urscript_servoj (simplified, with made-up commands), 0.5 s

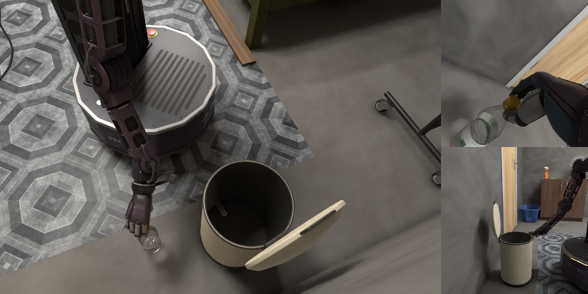R joints -3 17 15 38 -74 -33 128, 258 -498 208, 10 -31 -95, 24 -91 33, 24, tips 13 21 104, 18 58 105, 3 58 105, -10 52 103, -23 54 92. Torso joints 336. Camera 481 -662 1137, -11 47 -87, 93 37 8
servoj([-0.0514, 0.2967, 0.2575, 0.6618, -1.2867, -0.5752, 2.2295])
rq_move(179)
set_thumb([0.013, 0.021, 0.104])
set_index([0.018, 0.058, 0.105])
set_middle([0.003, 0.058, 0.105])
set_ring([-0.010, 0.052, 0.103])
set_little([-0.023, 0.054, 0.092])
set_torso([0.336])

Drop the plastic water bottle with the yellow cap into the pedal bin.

servoj([-0.2254, 0.2389, 0.3749, 1.1208, -0.9503, -0.6534, 1.7602])
rq_move(226)
set_thumb([0.013, 0.030, 0.102])
set_index([0.017, 0.052, 0.104])
set_middle([0.003, 0.054, 0.104])
